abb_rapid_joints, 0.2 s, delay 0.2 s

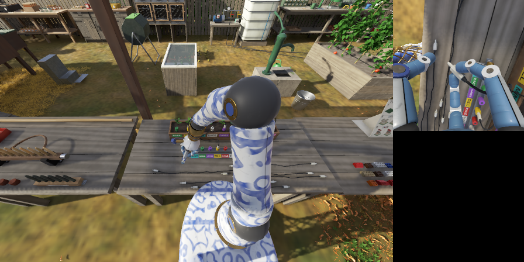R joints -17 21 6 125 25 35 21, 373 203 176, -9 26 -96, 93 -31 -18, 35, tips 0 -52 147, 11 -3 141, -12 -3 142. Torso joints 587. Base. Head 0 51. Camera 16 151 826, 63 0 -78, 0 -100 0
MoveAbsJ [-17.1,21.3,5.7,125.5,24.9,35.2,21.2], vmax, fine, tool0;
g_MoveTo 34.9;
Set_thumb [0.0,-52.2,146.9];
Set_index [11.4,-3.3,140.9];
Set_middle [-11.9,-2.8,141.5];
Set_torso [587.5];
Set_base [0.0,0.0,0.0];
Set_head [-0.3,51.1];

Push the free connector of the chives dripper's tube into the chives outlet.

MoveAbsJ [-12.2,14.5,7.4,136.2,19.9,13.5,5.0], vmax, fine, tool0;
g_MoveTo 33.2;
Set_thumb [0.0,-52.0,146.2];
Set_index [-9.5,-5.2,127.9];
Set_middle [9.1,-4.5,129.0];
Set_base [-0.2,0.0,0.0];
Set_head [-0.2,51.1];
